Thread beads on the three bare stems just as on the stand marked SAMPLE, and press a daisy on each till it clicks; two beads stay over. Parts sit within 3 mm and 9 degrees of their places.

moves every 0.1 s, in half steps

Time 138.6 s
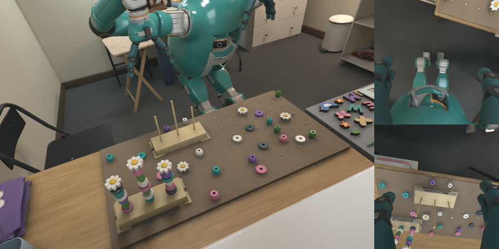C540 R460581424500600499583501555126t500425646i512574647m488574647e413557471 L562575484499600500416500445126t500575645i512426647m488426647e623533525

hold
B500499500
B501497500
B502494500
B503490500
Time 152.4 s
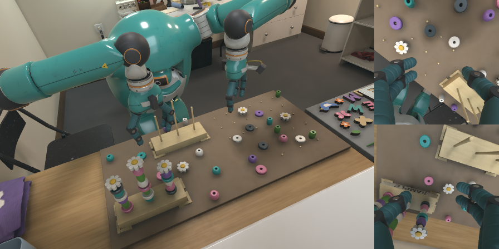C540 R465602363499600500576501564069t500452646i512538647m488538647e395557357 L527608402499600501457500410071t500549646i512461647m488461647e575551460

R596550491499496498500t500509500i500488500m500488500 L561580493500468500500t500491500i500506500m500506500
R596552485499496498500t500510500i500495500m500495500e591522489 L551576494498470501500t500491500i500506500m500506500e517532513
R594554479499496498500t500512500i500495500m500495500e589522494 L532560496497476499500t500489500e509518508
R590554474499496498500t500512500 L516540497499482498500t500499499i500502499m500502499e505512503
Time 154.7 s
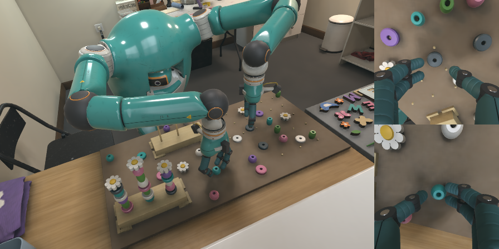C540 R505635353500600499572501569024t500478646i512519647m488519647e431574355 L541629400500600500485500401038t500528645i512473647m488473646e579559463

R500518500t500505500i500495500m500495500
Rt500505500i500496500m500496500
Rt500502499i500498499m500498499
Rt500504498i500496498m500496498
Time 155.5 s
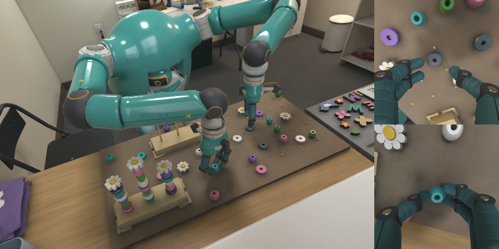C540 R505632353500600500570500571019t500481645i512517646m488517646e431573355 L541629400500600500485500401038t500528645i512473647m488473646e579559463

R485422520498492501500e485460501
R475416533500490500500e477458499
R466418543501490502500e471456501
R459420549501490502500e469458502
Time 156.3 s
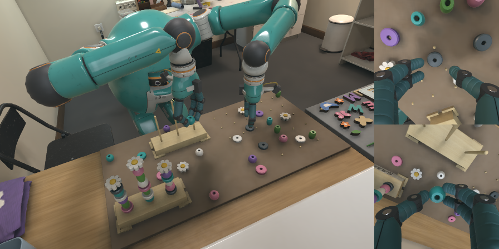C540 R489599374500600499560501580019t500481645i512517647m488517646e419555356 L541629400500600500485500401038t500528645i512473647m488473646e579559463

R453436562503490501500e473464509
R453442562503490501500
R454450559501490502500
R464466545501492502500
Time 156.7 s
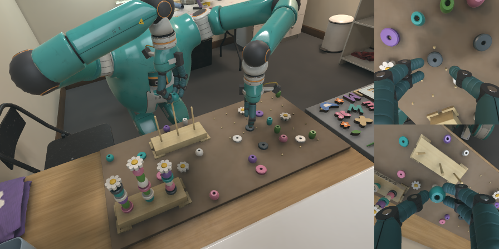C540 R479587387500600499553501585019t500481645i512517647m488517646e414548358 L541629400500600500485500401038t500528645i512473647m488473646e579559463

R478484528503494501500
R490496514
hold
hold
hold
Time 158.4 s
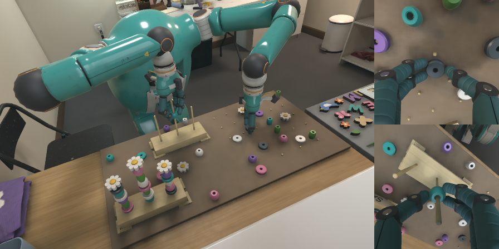C540 R476610391500600500552500585019t500481645i512517647m488517647e412558355 L541638400500600500485500401027t500522646i512478647m488478646e579564462

R500534500t500501500i500499500m500499500
R500518500t500499500i500501500m500501500
Rt500498500i500502500m500502500
R500502500t500497500i500504500m500504500
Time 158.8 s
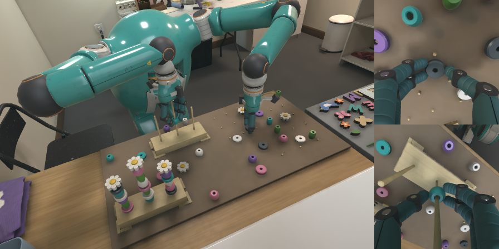C540 R476615391500600500552500586022t500479646i512518647m488518647e412560355 L541639400500600500485500401026t500521645i512478646m488478646e579564462

Ri500503500
Ri500503500m500503500
hold
hold
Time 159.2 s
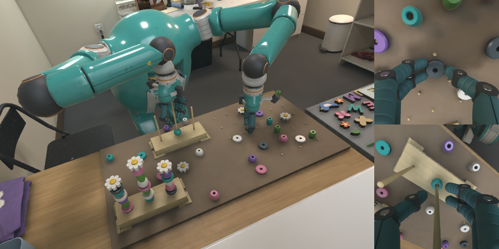C540 R476615391500600500552500585027t500477646i512521647m488521647e412561355 L541639400500600500485500401026t500521645i512478646m488478646e579564462

hold
R499498498
R499486498
R502468499
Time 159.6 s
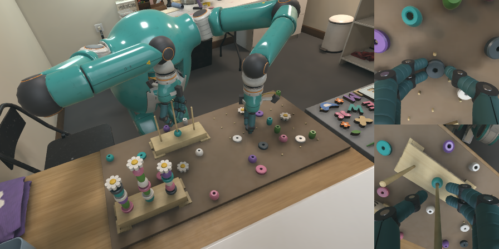C540 R476614391500600500552500585028t500477646i512522647m488522647e412560355 L541639400500600500485500401026t500521645i512478646m488478646e579564462

R502448499e499466509
R505436496
R521450487
R542472474500498500500t500497500i500503500m500503500 L500506500
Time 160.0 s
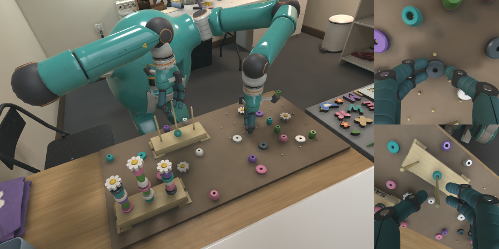C540 R478603390500600500552500585028t500477646i512522647m488522647e413554356 L541639400500600500485500401026t500521645i512478646m488478646e579564462

R561494456500496500500 L500502500
R573506442500494500500t500498500i500502500 L500494500
R574518431500494500500 L500480500500498500500
R568524427499496498500e543514503 L498462501
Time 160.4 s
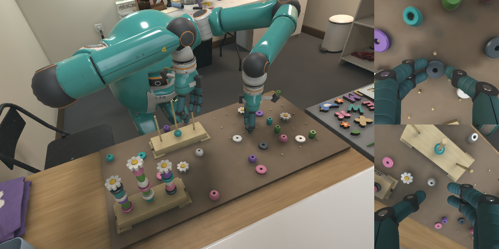C540 R492603378499600500549500587033t500475646i512524647m488525647e423557356 L541637400500600500485500401025t500521645i512478647m488479647e579563462

R558530420497496499500 L485440501500496500500
R547534413497494499500 L468422498500494500500
R532540407499494498500 L446418497e477452482
R521542405499496498500 L434422497500496500500
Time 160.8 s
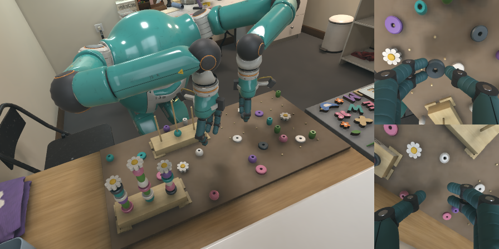C540 R502610360499600501546500589033t500475646i512524647m488525647e429562357 L534622400500600500488500401025t500521645i512478647m488479647e577556461

R511544406497496499500 L425428495500494500500
R503548406497494499500 L419434497500494500500
R496552411 L415438497500496500500
R491552421499496498500 L412444495500496500500
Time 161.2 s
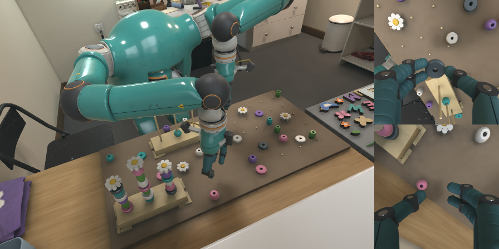C540 R503620340499600500543500590033t500475646i512524647m488525647e432568356 L517607399500600500492500400025t500521645i512478647m488479647e569547453

R491546446499496498500e499518498 L410450494500494500500
R495534472497496499500 L408456495
R499518490 L410466496501496502500
L419482497501494502500
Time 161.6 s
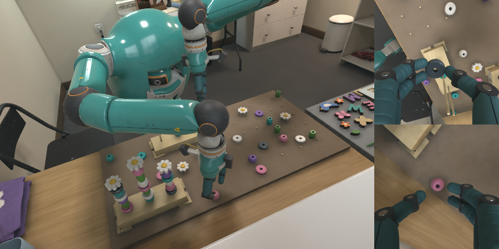C540 R502627332499600500540500592033t500475646i512524647m488525647e432571356 L497597398500600500495500400025t500521645i512478647m488479647e556540444

L444500497
L470514499500498500500
L489514499
hold
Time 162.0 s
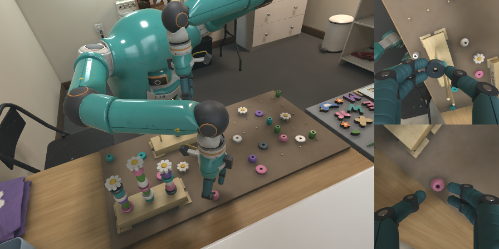C540 R502627332500600500540501592033t500475646i512524647m488525647e432571356 L489598398500600500498500400025t500521645i512478647m488479647e550540440

hold
hold
R498524501 L506514500
R496546501t500504500i500495500m500495500 L513530500
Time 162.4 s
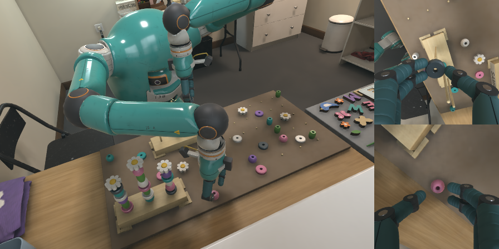C540 R501631332499600499540501592033t500475646i512524647m488525647e431572356 L490600398500600500498500400025t500521645i512478647m488479647e551540440

R498548501t500505500m500494500 L510532499
R501532502t500505500i500495500 L504526499e503506501
R501516502t500505500i500495500m500494500e496508499 L500522500
R498506501t500505500i500495500m500494500e496500499 L500526500
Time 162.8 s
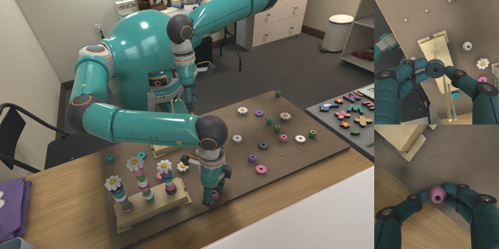C540 R501637332500600499540501592021t500480646i512518647m488518647e431577355 L491606397500600500498500400025t500521645i512478647m488479647e552543440

Rt500502499i500499499m500498499e498494501 L500542500
Rt500505498i500497498m500497498 L500560500
L500564500
Rt500506498i500496499m500496499 L500564500
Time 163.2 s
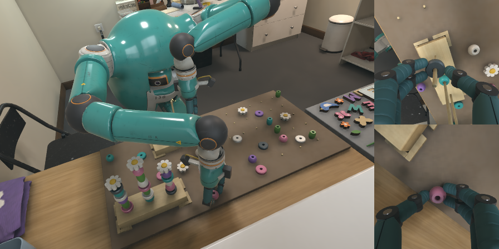C540 R501637332500600499540501592019t500481645i512518646m488517646e431576355 L491619397500600500498500400025t500521645i512478647m488479647e553548437

L500558500
L500550500t500497499m500503499
Ri500495499 L501534502t500499500i500501500m500501500
L500516500t500501500i500499500m500499500
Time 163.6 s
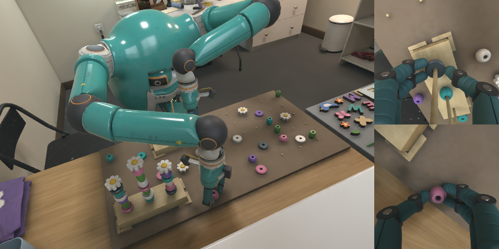C540 R501637332500600499540501592018t500482645i512518647m488517647e431576355 L491628398500600500498500400026t500521646i512478647m488478647e553553435

L500506500t500502500i500498500m500498500
Lt500503500i500497500m500497500
L500500500
Lt500502500i500499500m500499500
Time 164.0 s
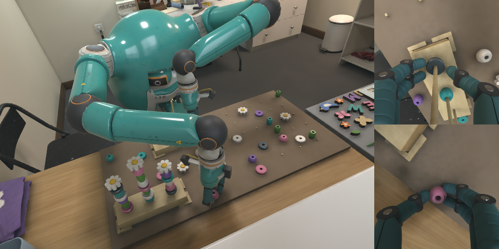C540 R501637333500600499540501592018t500482645i512518647m488517646e431576355 L491629398500600500498500400032t500524646i512476647m488476647e553554435

Rt500503499i500497499m500498499 L500496500
L500484500t500501500
L500466500
Ri500496499m500499500 L502446499
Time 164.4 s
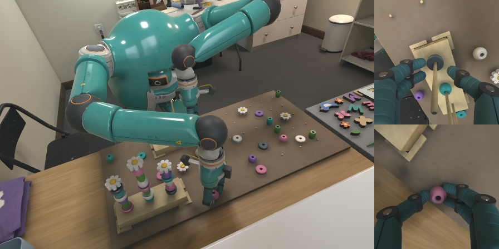C540 R501637332500600499540501592018t500482645i512518647m488517646e431576355 L491623398500600500498500400033t500525646i512476647m488476647e553552436

L506436498
L527446493
R500496500 L555466488t500503500i500497500m500497500
R500482500 L581482484500496500500
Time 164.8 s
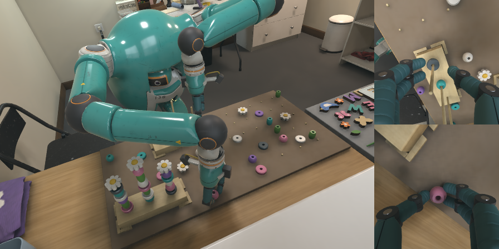C540 R501636333500600499540501592019t500482645i512518647m488517647e431576355 L499613396500600500498500400035t500527646i512474647m488475647e557548440

R501464504 L597492482500492500500i500498500e549500545
R497442522 L605498480500488500500m500499500
R493426542 L605502480500486500500
R490422564 L605508480500486500500
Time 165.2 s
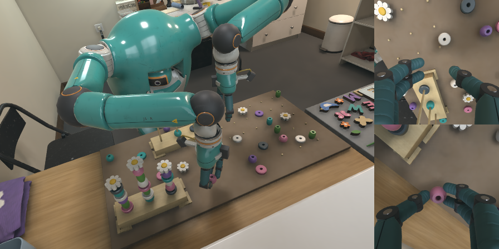C540 R500623339500600499540501592019t500482645i512518647m488517647e429570355 L522613392499600500507500400038t500528646i512473647m488473647e567549450

R487430582m500498499e477460499 L604510478499486498500
R484438592t500504499i500495499e480460502 L605514480501486497500
R483444594 L605516480500486500500
R484448598t500505499 L605518480500486500500
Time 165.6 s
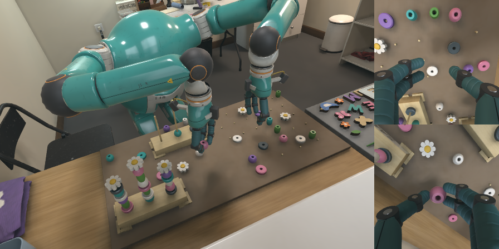C540 R497610359500600499540501591018t500482645i512518647m488516646e424562355 L545616387499600500518500402038t500528646i512473647m488473647e573554456

R485452602i500495498 L604518478499486498500
R483456602 L603524479499484498500
R483460602e512466511 L601528479499484498500
R483464602e517464513 L597534481499486498500
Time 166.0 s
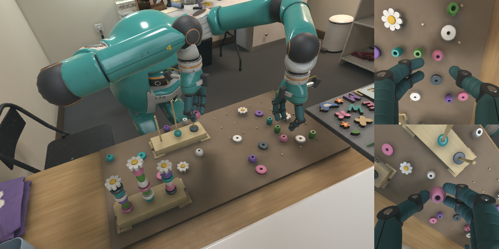C540 R494600381501600499540501592019t500482646i512517646m488517646e424556357 L567622383500600500529501404038t500528646i512473647m488473647e575559457

R486470597 L587538482499488498500
R489484575 L559536489500488500500
R493494549501500502500 L532528494498490501500
R496500525 L513516496
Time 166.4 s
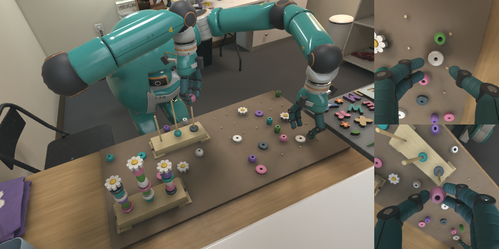C540 R492597395500600499540501592019t500482646i512517646m488517646e429551359 L578628381499600500536501407038t500528646i512473647m488473647e576564455

L504506499499498498500
hold
hold
R497516503502500499500 L501526502
